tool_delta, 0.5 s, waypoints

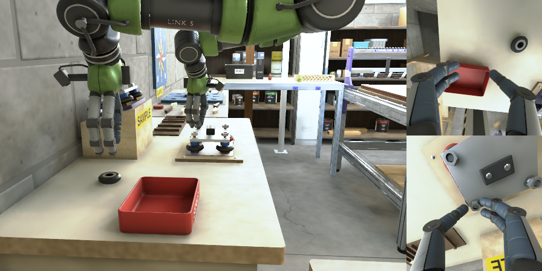R -16 216 1048, -1 100 0, -40 -1 -92, 21, tips 0 -19 145, 12 19 146, -12 19 146. L -167 160 610, 0 100 0, 0 0 100, 54, tips 0 36 145, 12 -35 146, -12 -35 146. Base. Camera 291, 0 24 97, 100 0 0

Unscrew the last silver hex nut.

R502501499502500636501t500500500i500500500m500499500 L500500500500500500501t500500500i500500500m500500500 B500500500
